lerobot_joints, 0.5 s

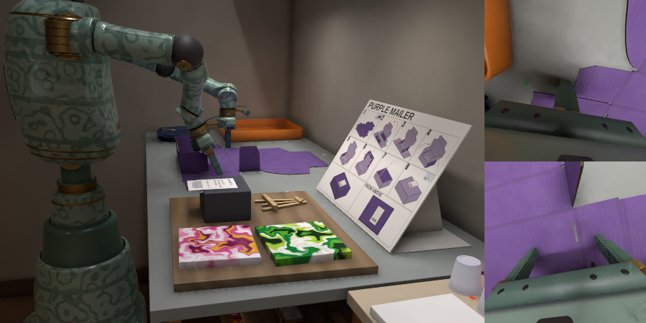R joints 92 16 -130 101 -151 65 -88, 464 -85 838, 41 0 -91, 1 -100 0, 110. L joints 74 29 -94 60 -123 81 -170, 561 244 832, 1 0 -100, 0 -100 0, 0. Torso joints 373. Base. Camera 265 -1494 1237, 19 95 -26, 98 -20 1
{"right_j1.pos": 91.8, "right_j2.pos": 15.9, "right_j3.pos": -130.0, "right_j4.pos": 101.2, "right_j5.pos": -151.1, "right_j6.pos": 64.7, "right_j7.pos": -88.4, "right_grip.pos": 100, "left_j1.pos": 74.4, "left_j2.pos": 28.7, "left_j3.pos": -93.8, "left_j4.pos": 59.6, "left_j5.pos": -123.1, "left_j6.pos": 81.4, "left_j7.pos": -170.0, "left_grip.pos": 0, "t1.pos": 372.5, "forward.pos": 0.0, "left.pos": 0.0, "turn_left.pos": 0.0}

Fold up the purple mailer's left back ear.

{"right_j1.pos": 90.6, "right_j2.pos": 16.0, "right_j3.pos": -130.3, "right_j4.pos": 100.6, "right_j5.pos": -152.7, "right_j6.pos": 64.2, "right_j7.pos": -87.4, "right_grip.pos": 100, "left_j1.pos": 74.4, "left_j2.pos": 28.1, "left_j3.pos": -94.2, "left_j4.pos": 61.2, "left_j5.pos": -123.9, "left_j6.pos": 81.5, "left_j7.pos": -168.1, "left_grip.pos": 0, "t1.pos": 371.7, "forward.pos": 0.1, "left.pos": 0.0, "turn_left.pos": 0.0}
